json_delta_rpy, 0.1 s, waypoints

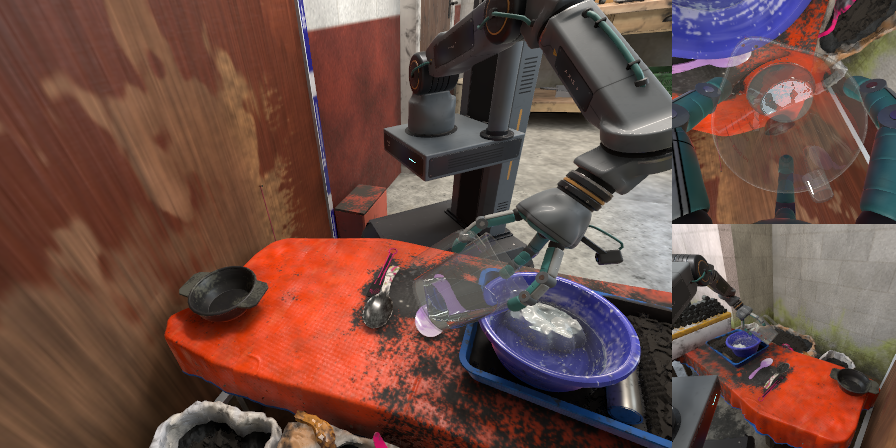R 291 614 661, 61 -12 -78, 76 34 55, 112, tips 0 -60 147, 56 34 147, -56 35 148. Camera 593 921 1024, -16 -83 -54, -96 26 -12

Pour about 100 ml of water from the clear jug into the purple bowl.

{"arm": {"position": {"x": -6.2, "y": 2.4, "z": -2.3}, "rotation": {"roll": -2.5, "pitch": -6.8, "yaw": 0.2}, "grip": 0.68, "thumb": {"thumb_x": 2.0, "thumb_y": 16.1, "thumb_z": 1.0}, "index": {"index_x": -42.9, "index_y": -20.9, "index_z": -5.0}, "middle": {"middle_x": 36.4, "middle_y": -10.0, "middle_z": -3.1}}}
